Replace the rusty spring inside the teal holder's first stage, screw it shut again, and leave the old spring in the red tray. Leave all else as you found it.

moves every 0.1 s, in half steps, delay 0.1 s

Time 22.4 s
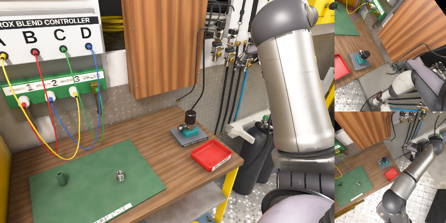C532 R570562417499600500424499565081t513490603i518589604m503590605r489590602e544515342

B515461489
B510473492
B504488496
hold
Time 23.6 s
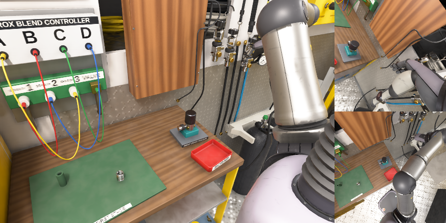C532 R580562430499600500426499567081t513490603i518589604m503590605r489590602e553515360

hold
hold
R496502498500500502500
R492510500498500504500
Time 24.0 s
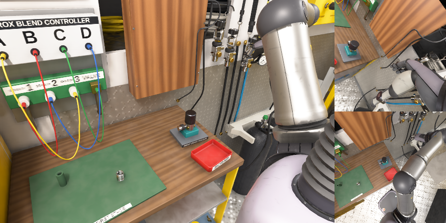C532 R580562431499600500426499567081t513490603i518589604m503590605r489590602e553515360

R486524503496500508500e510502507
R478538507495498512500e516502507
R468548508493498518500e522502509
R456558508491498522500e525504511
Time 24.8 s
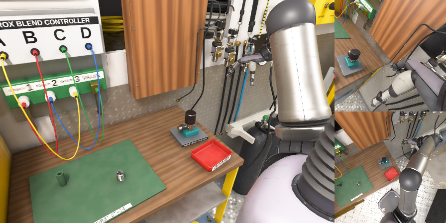C532 R567579433479597491426490566081t513490603i518589604m503590605r489590602e559516363

R379568486482494541500e545512518
R363558477482492543500e547514518
R348542466480490545500e551516519
R334524453480488545500e553518519
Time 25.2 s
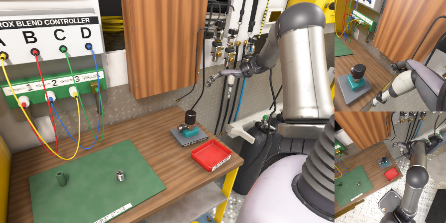C532 R545590430457588479426479564081t513490603i518589604m503590605r489590602e566518366

R327504445482488545500e555522519
R325486441486490543500e557526519
R331474445492496536500e561532521
R350472458501506524500e561536521
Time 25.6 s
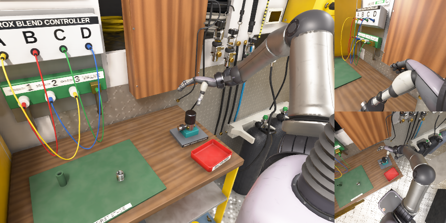C532 R515591421438571467429467562081t513490603i518589604m503590605r489590602e575521369

R381478476508518508500e559540521
R414488494510526493500e553540519
R446498505513530481500e549542517
R467502512513532475500e545542516
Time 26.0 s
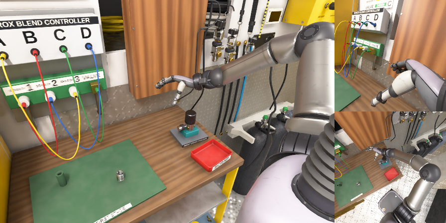C532 R495588418432569476437462568081t513490603i518589604m503590605r489590602e585527373

R485504511512532471500e543542516
R499500510510530466500e539542512
R512496505508526464500e538542510
R522492501508524464500e534542510
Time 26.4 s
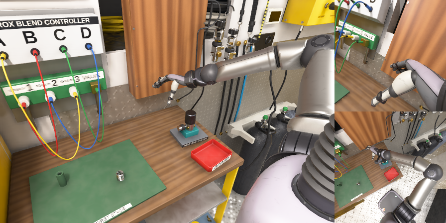C532 R492589421441580490443467575081t513490603i518589604m503590605r489590602e592534375

R532490496506522464500e532542508
R540486492504522464500e530542508
R547482488502520464500e528540505
R553480487500516464500e526538505
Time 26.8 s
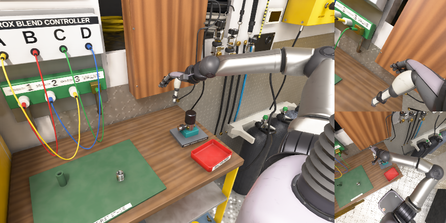C532 R498588421458591500448476582081t513490603i518589604m503590605r489590602e598542376

R557480485498514466500e522536503
R559480483498512468500e520534503
R559480481497512472500e518532501
R557480481497510474500e516528501
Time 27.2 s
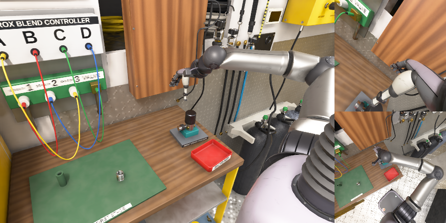C532 R509584419479598503452488587081t513490603i518589604m503590605r489590602e602548377

R553482481497508476500e512524501
R547484482497508478500e510520501
R541486484497506482500e508518500
R535488486497506484500e506516500
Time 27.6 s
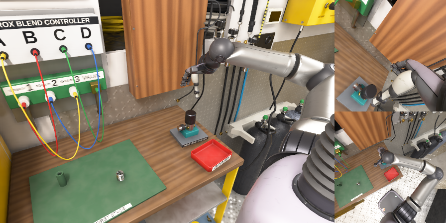C532 R519581416493600502456495590081t513490603i518589604m503590605r489590602e605553377

R527492489497504488500
R518494493
hold
R502498496500500498500
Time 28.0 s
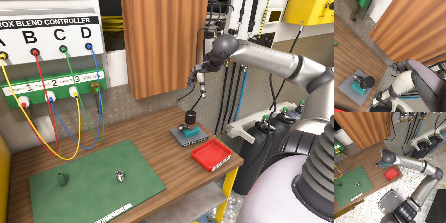C532 R524580414499600500458499591081t513490603i518589604m503590605r489590602e606555377

hold
R498498498
hold
hold
hold
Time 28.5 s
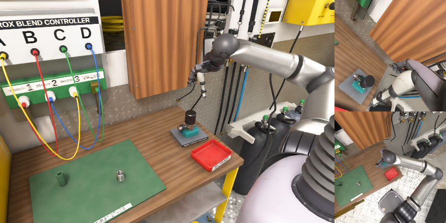C532 R524580414500600500458500591081t513490603i518589604m503590605r489590602e606555377

hold
R498498496
hold
hold
R498498498
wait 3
Ri501500500r500493501
Rm501500500r500468497
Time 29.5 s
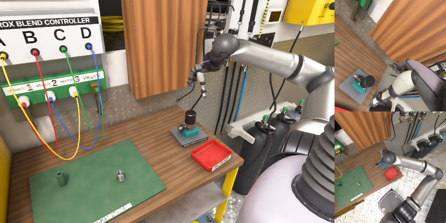C532 R524580414500600500458500591081t513490603i518589604m503590605r489590602e606555377

Ri502500500m502500500r501447476
Rr502453458
Rr502475461
Rr501494477
